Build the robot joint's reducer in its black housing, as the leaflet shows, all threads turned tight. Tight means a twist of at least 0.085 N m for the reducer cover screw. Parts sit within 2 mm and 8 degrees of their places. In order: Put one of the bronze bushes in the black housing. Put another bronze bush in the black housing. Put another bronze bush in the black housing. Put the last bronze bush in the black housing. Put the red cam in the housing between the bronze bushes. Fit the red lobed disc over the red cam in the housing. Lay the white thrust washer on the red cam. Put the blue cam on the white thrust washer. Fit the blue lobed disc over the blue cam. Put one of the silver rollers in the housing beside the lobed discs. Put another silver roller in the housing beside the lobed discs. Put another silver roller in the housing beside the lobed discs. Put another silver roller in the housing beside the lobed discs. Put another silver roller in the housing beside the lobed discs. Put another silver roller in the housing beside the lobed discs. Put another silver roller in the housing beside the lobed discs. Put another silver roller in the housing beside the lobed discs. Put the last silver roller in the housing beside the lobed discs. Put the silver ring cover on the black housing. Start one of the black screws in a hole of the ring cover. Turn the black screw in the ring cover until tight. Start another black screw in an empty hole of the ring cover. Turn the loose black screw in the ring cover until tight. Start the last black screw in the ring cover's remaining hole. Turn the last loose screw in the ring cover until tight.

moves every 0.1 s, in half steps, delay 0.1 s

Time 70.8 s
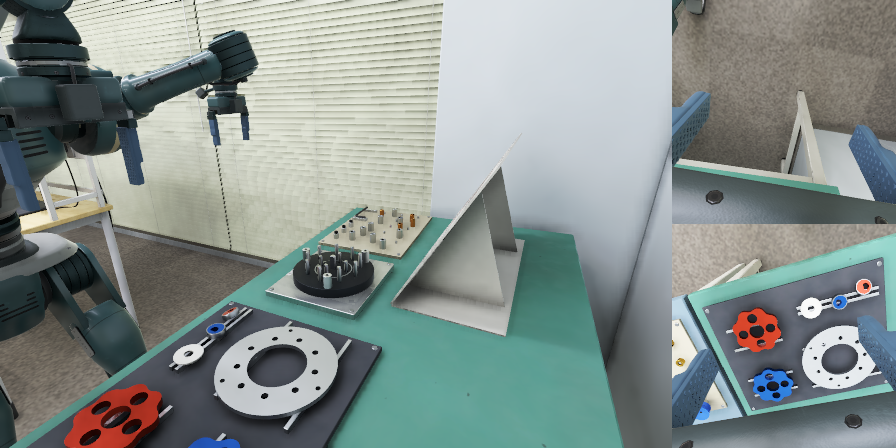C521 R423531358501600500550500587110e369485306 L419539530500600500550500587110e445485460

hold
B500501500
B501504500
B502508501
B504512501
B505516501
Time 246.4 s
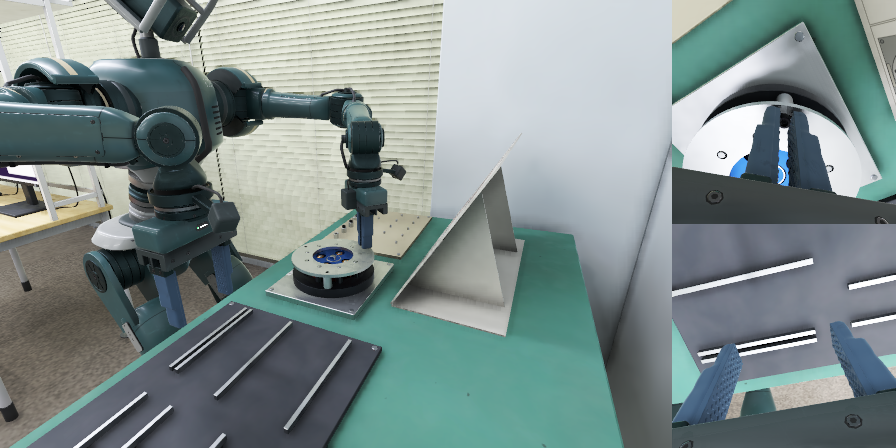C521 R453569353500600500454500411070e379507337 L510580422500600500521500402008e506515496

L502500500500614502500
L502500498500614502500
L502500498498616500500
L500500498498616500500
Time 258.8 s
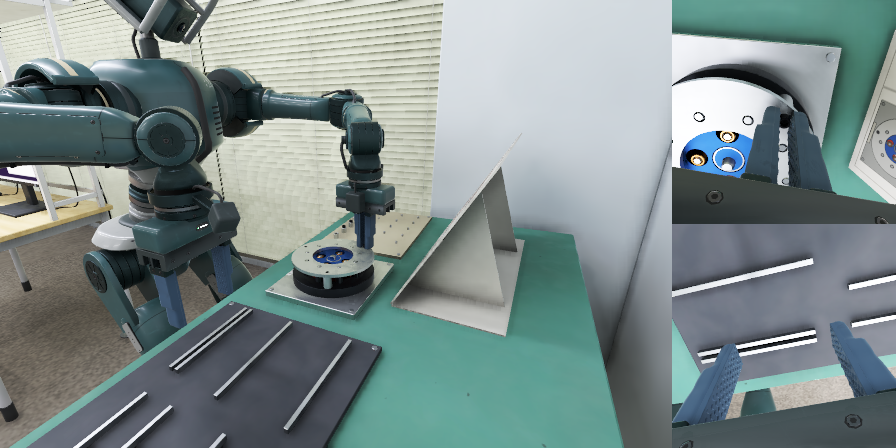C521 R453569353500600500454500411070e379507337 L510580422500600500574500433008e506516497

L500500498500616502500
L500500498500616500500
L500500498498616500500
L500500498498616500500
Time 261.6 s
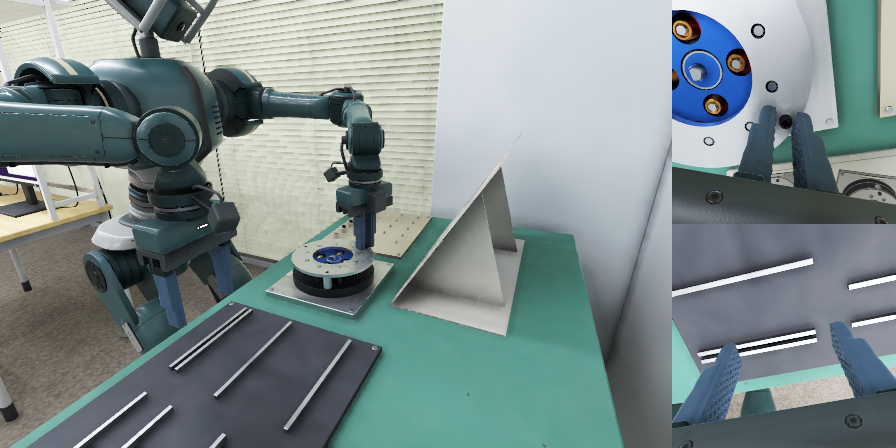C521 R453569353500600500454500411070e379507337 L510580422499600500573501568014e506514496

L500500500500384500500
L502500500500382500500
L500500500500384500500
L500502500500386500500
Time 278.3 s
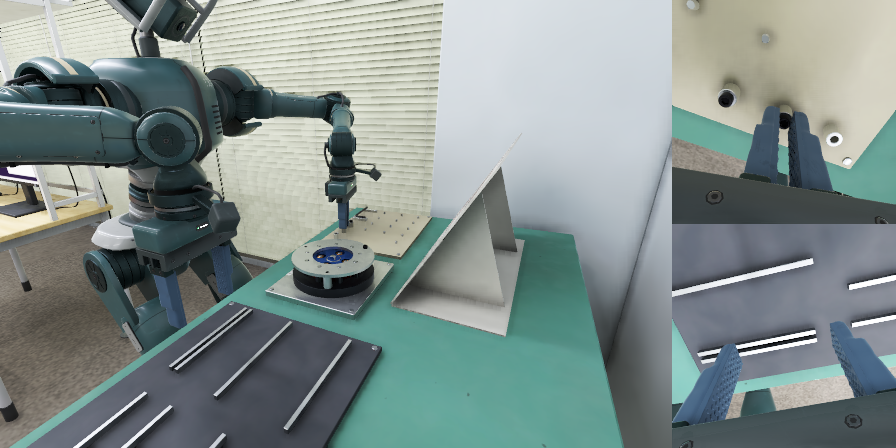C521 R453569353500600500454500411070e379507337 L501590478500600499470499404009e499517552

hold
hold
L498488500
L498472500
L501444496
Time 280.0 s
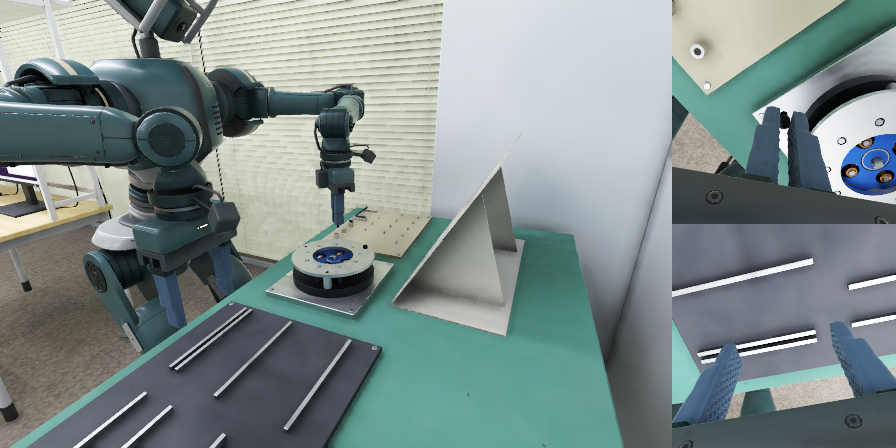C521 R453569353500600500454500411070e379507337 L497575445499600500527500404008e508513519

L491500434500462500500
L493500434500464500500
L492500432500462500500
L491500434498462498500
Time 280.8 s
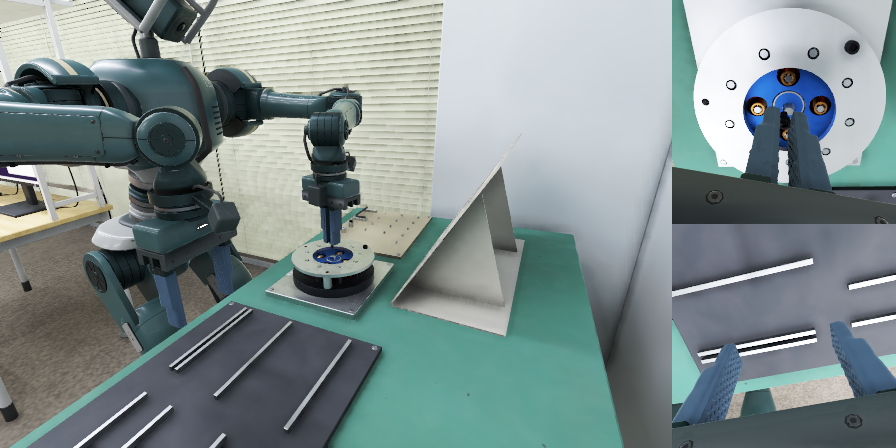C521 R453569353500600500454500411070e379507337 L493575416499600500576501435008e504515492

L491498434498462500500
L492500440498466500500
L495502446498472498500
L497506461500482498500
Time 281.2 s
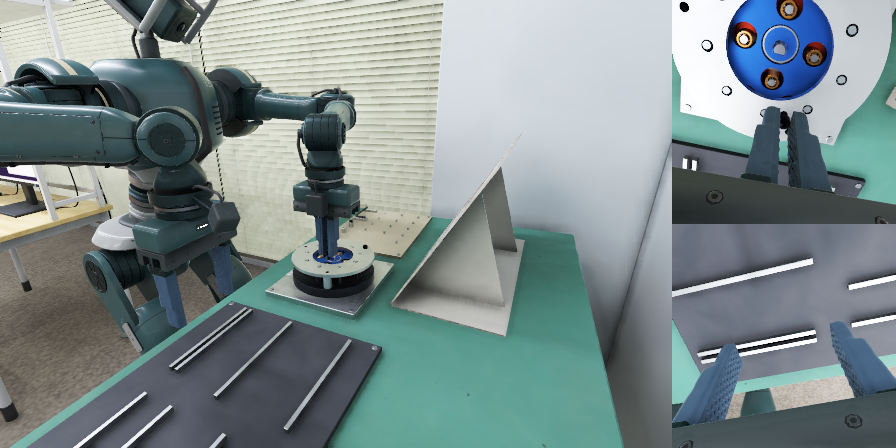C521 R453569353500600500454500411070e379507337 L492575402499600500590501457008e499515479

L496510475500492500500
L498510487
hold
hold
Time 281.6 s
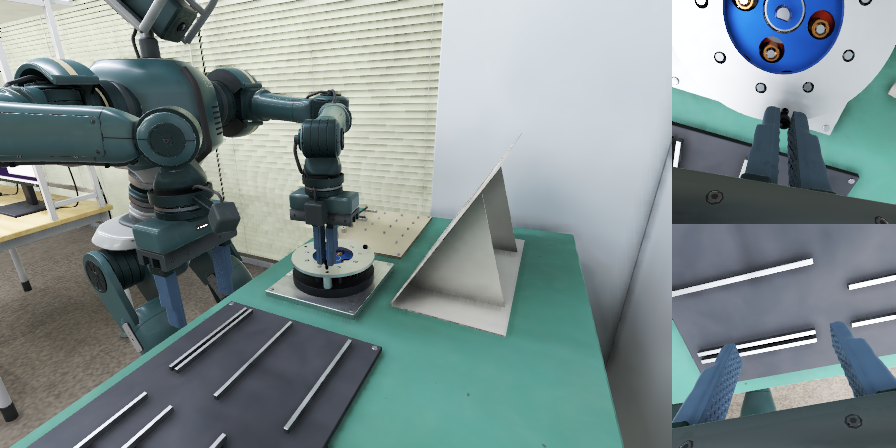C521 R453569353500600500454500411070e379507337 L491576398499600500593501463008e495516473

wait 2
L502504500
L502508498
L500512498
L498512500
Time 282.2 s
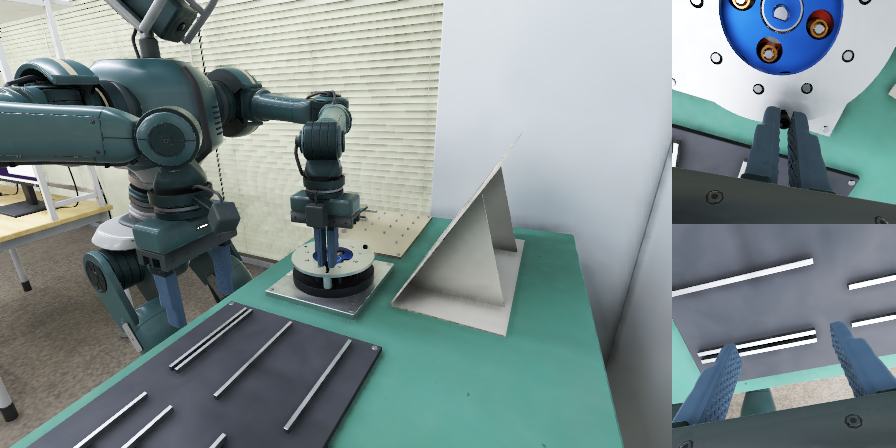C521 R453569353500600500454500411070e379507337 L491577398499600500593501462008e495517473

L500512500
L502510500
hold
L500500500
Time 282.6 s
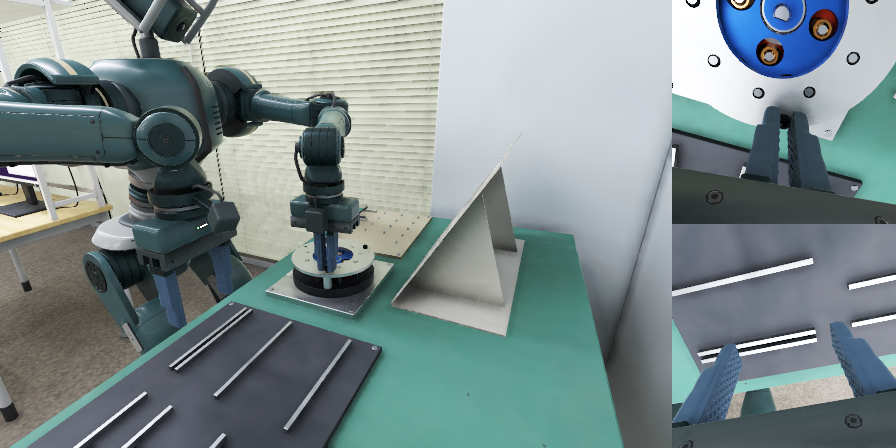C521 R453569353500600500454500411070e379507337 L491579398499600500593501462008e495518472

hold
hold
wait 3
L502500498500546500500
L502500498500592500500
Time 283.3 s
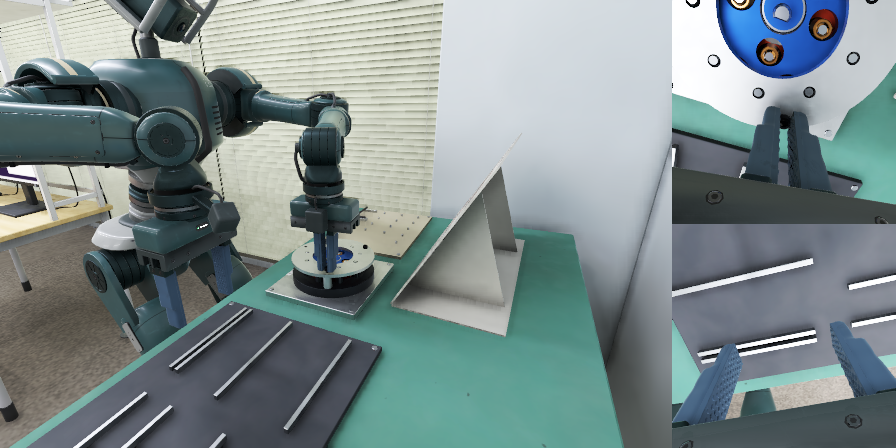C521 R453569353500600500454500411070e379507337 L491579398499600500593501462008e495518472

L500500498498612500500
L500500498498614500500
L500500500498614500500
L500500500500616500500
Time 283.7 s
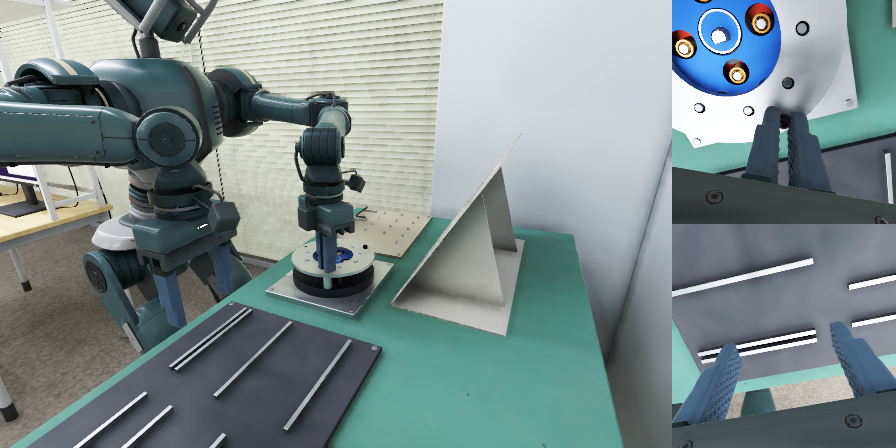C521 R453569353500600500454500411070e379507337 L491579398499600500545500411008e495517472

L500500500500616500500
L500500500498614500500
L500500500498614500500
L500500500500614500500
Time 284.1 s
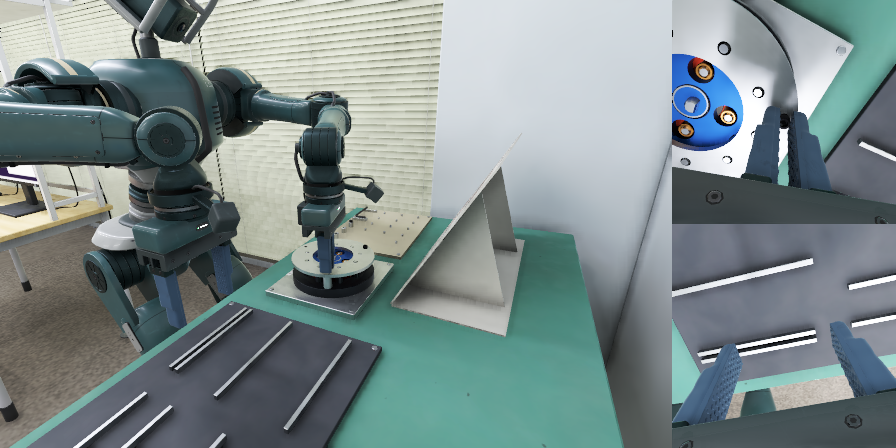C521 R453569353500600500454500411070e379507337 L491579397499600500464499407008e495517472

L500500500500614500500
L502500500500616500500
L502500500500616500500
L502500500500614500500
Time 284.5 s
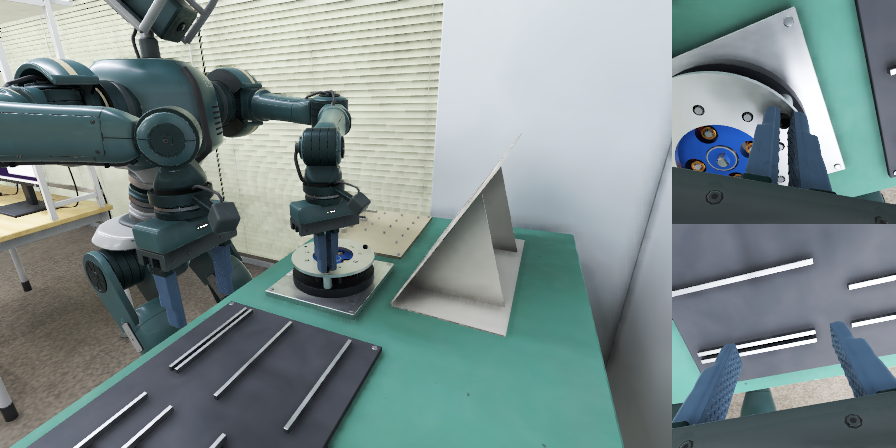C521 R453569353500600500454500411070e379507337 L491580397499600500407499463008e495516472

L502500500500614500500
L502500500500614500500
L502500500500614500500
L502500500500614500500
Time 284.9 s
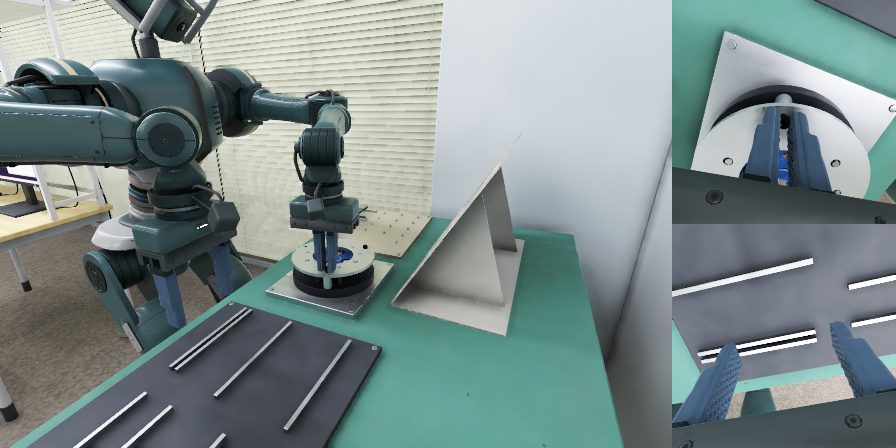C521 R453569353500600500454500411070e379507337 L491580397499600500410499543008e495516472

L502500500500616500500
L502500500500614500500
L502500500500616500500
L502500500500614500500
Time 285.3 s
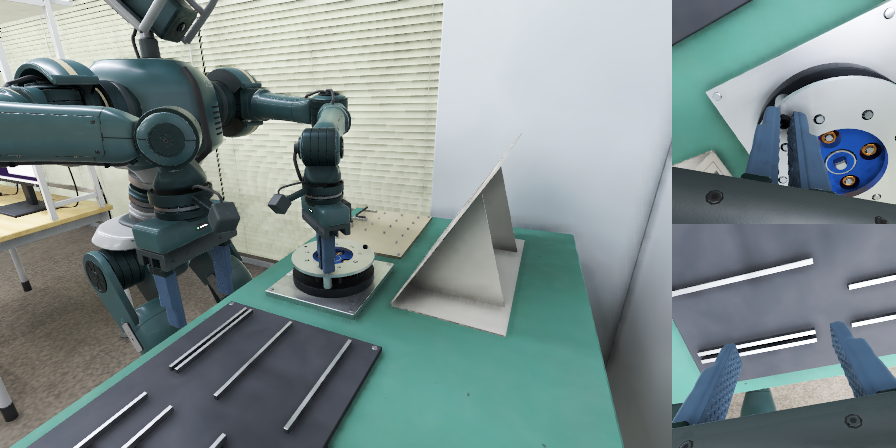C521 R453569353500600500454500411070e379507337 L491580397500600500470500596008e495516472

L502500500500614500500
L502500498500614500500
L502500498500614500500
L502500498500614500500
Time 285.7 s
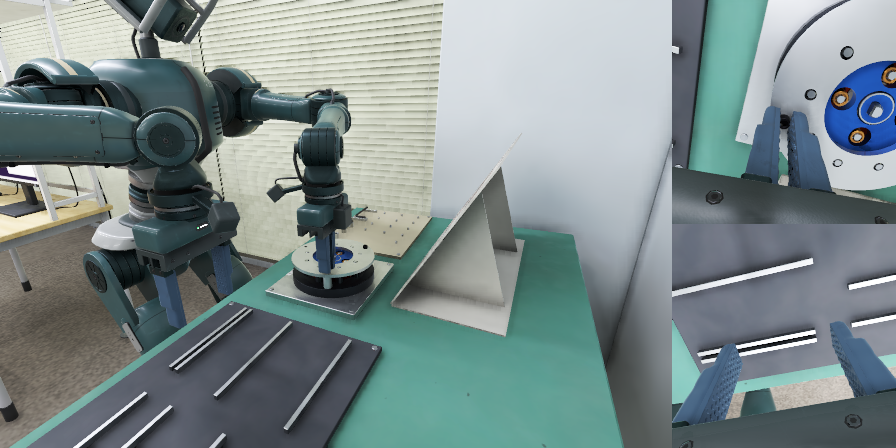C521 R453569353500600500454500411070e379507337 L491580398500600500550500587008e495516472

L502500498500616500500
L502500498500602500510
L502500498498522500507
L500500500500438500500
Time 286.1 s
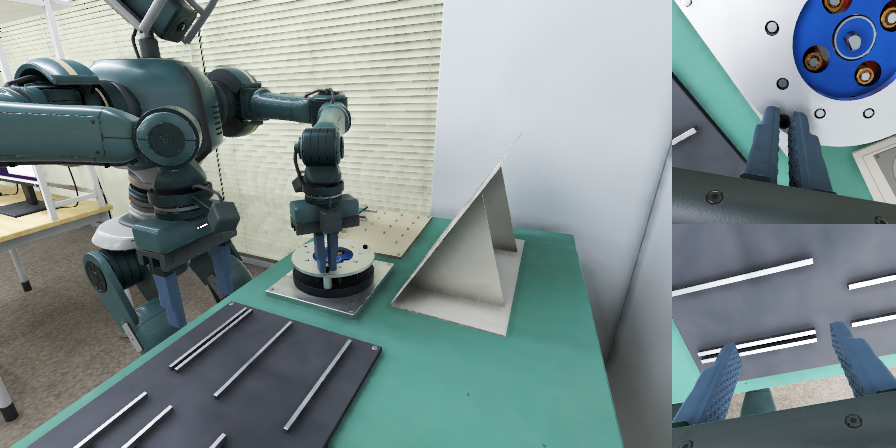C521 R453569353500600500454500411070e379507337 L491580397500600500597500525013e495515472

L498500500500394500500
L498500500500384500500
L500500500500384500500
L500500502500384500500
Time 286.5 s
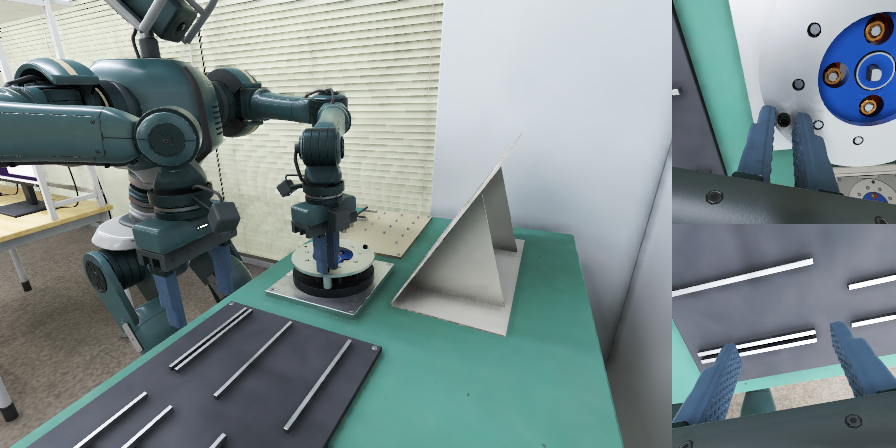C521 R453569353500600500454500411070e379507337 L491580397500600500566500575015e495516472

L500500500500386500500
L500500500500384500500
L500500500500384500500
L498500500500384500500
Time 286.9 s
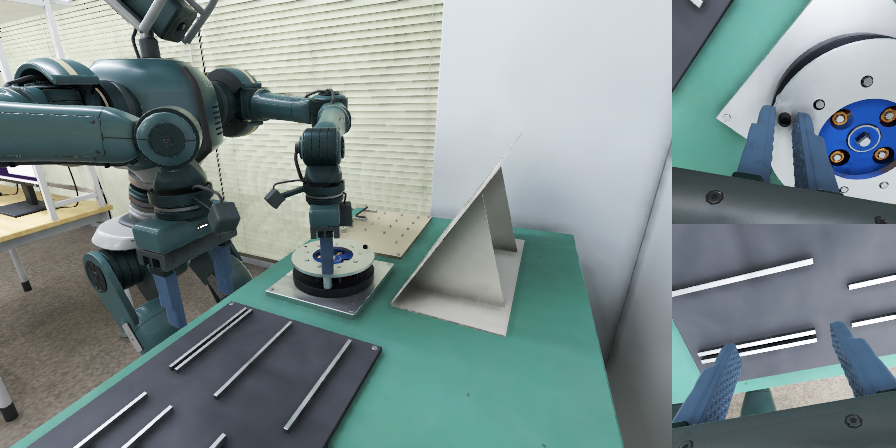C521 R453569353500600500454500411070e379507337 L491580397500600500500500600015e495516472

L500500500500386500500
L500500500500384500500
L500500500500384500500
L500500500500384500500
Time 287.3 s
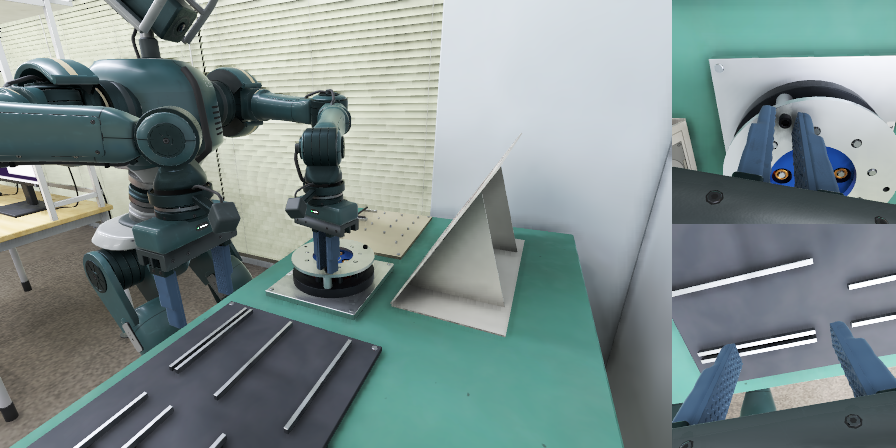C521 R453569353500600500454500411070e379507337 L491580397499600500426499567015e495516472

L500500500500384500500
L500500500500384500500
L500500500500384500500
L500500500500384500500
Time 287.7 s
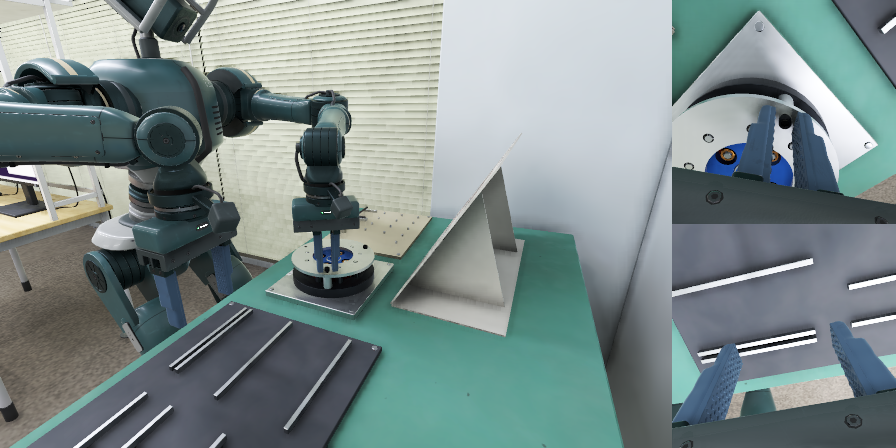C521 R453569353500600500454500411070e379507337 L491580397499600500402499480015e495516472

L500500500500384500500
L500500500502386500500
L500500500502384500500
L498500500500384500500
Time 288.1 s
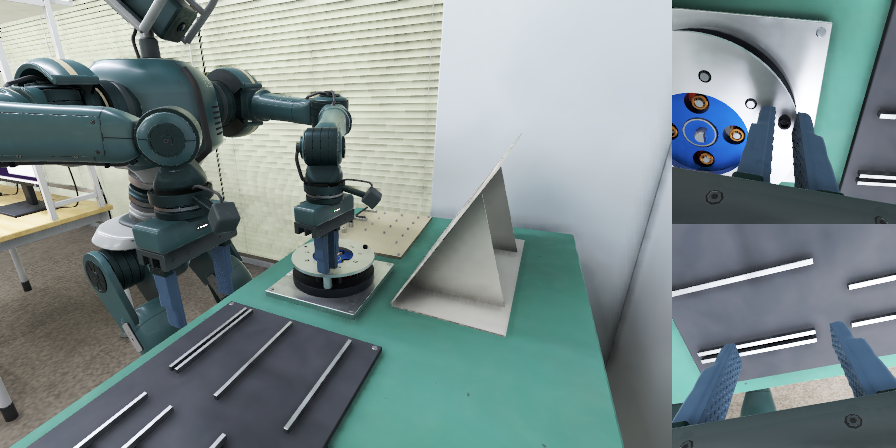C521 R453569353500600500454500411070e379507337 L491580397499600500449499414015e495517472

L500502500500384498500
L500502500500384500500
L500500500502382500500
L500498500500384500500
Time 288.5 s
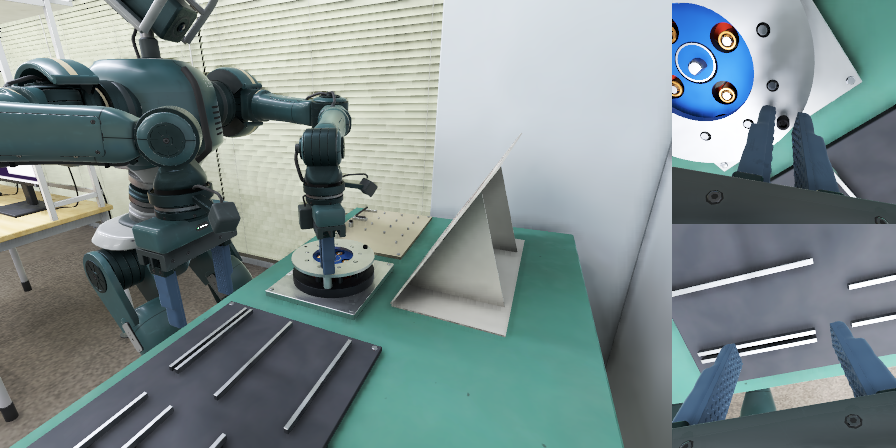C521 R453569353500600500454500411070e379507337 L491580397499600499530500404015e495517472

L500500500500384500500
L500500500500392500500
L500500500502430500500
hold
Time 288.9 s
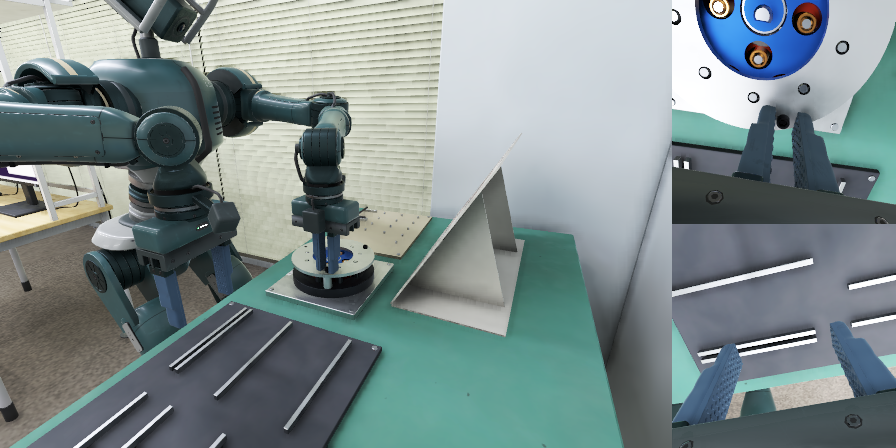C521 R453569353500600500454500411070e379507337 L491580397499600499590500456015e495518473

L500500500500496500500
hold
hold
L500500500500546500485
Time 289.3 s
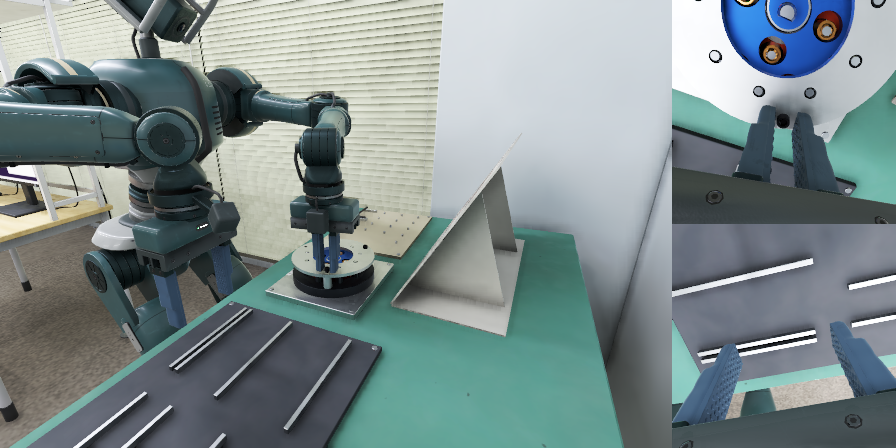C521 R453569353500600500454500411070e379507337 L491580397499600500594501467015e495518472

L500500500500592500500
L500500500500614500500
L502500500500618500500
L502500500500616500500
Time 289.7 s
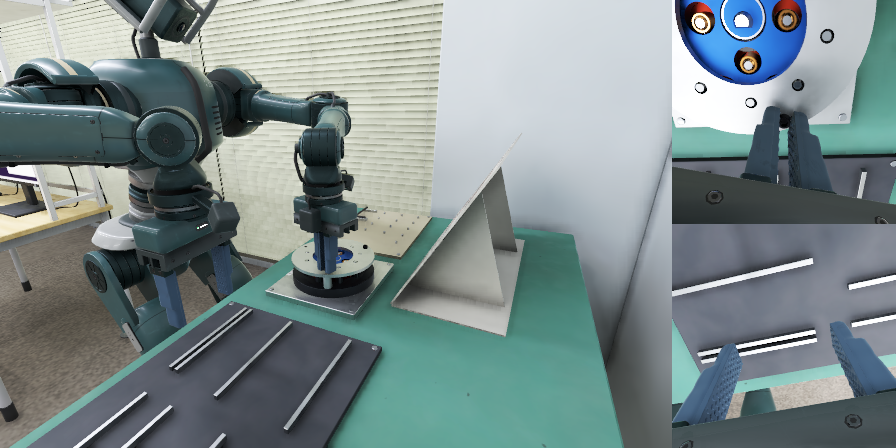C521 R453569353500600500454500411070e379507337 L491580397499600500573500432009e495517472

L502500500500616500500
L502500500500616500500
L502500500500616500500
L502500500498616500500
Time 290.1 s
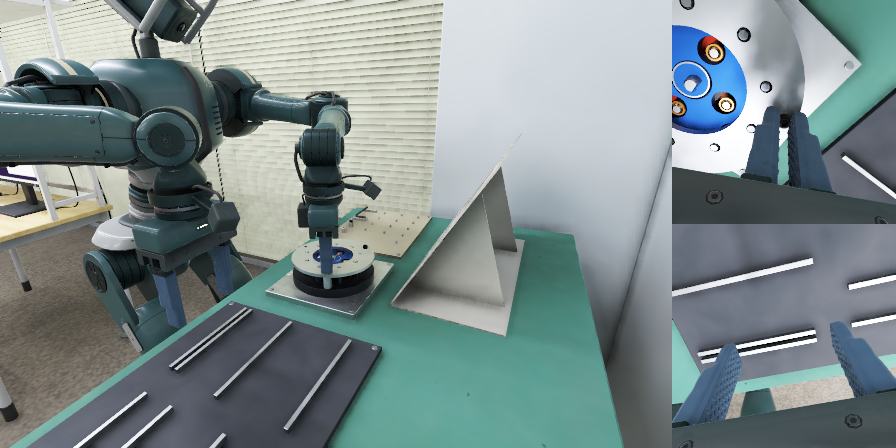C521 R453569353500600500454500411070e379507337 L491580397499600500488500401008e495517472

L502500498498616500500
L502500498500616500500
L502500498500614500500
L502500498500616500500
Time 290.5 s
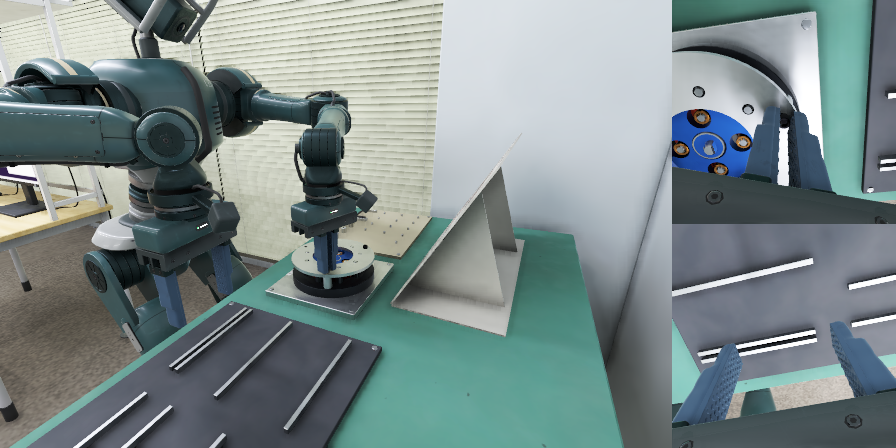C521 R453569353500600500454500411070e379507337 L491580398499600500418499442008e495517472

L502500498498616500500
L502500498498616500500
L502500498498616500500
L502500498500614500500
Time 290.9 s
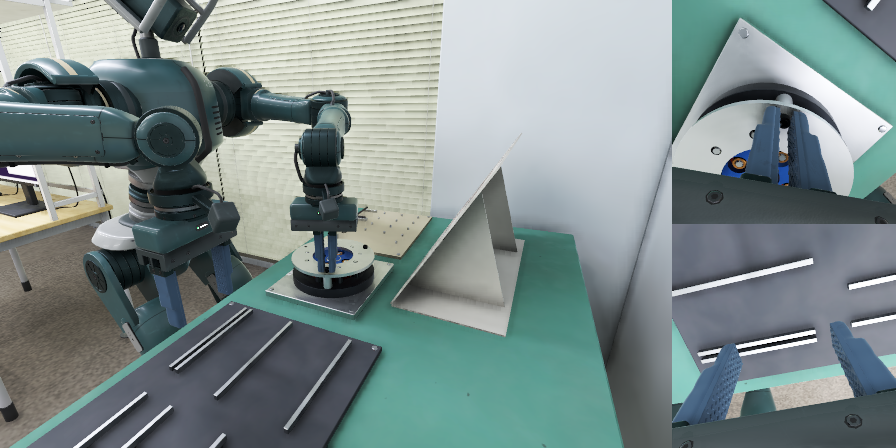C521 R453569353500600500454500411070e379507337 L491580398499600500402499522008e495516472

L502500498500616500500
L502500498500616500500
L502500500498616500500
L502500500500616500500
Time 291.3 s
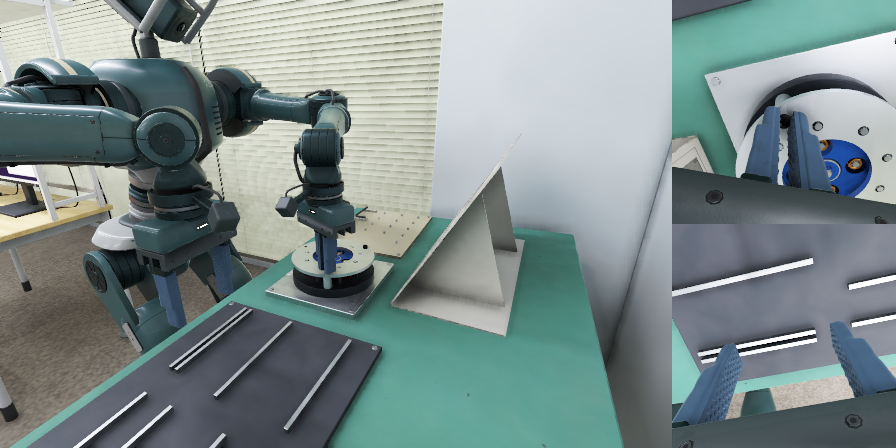C521 R453569353500600500454500411070e379507337 L491580398499600500450499587008e494516472

L502500500500616500500
L502500500500616500500
L502500500500614500500
L502500500500616500500
